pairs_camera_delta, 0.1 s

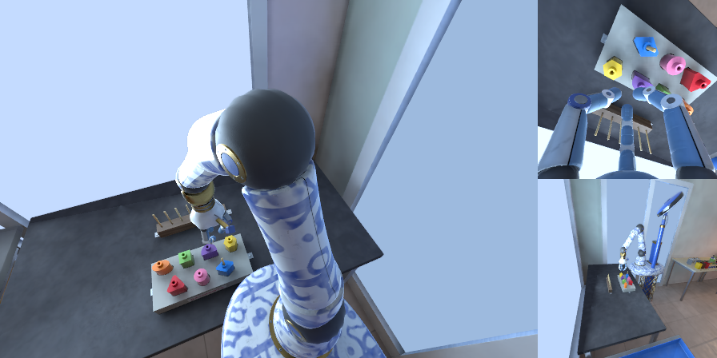R -166 162 690, 0 66 75, -93 28 -24, 21, tips 0 -19 146, 16 9 147, -16 9 147. Base. Camera 802, 0 -66 -75

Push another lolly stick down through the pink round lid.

position x=-21 y=-38 z=+39 rotation rx=+0.4 ry=-0.1 rz=+0.0 grip=+1 thumb thumb_x=+0 thumb_y=+0 thumb_z=+0 index index_x=+0 index_y=+0 index_z=+0 middle middle_x=+0 middle_y=+0 middle_z=+0 | base forward=+0 left=+0 turn_left=+0.0
